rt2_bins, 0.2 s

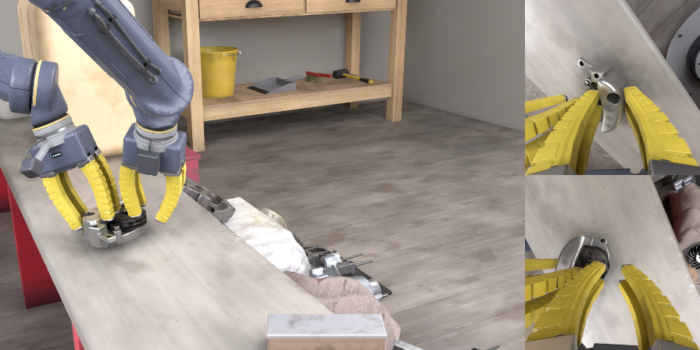R 511 -111 44, -15 30 -94, 97 -11 -19, 24. L 421 -115 35, 33 -3 -94, -93 19 -33, 36. Camera 661 -1144 441, 4 95 -31, 100 -4 -2

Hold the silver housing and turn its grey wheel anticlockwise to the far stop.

0 130 135 128 131 117 150 201 128 128 128 128 128 128 194
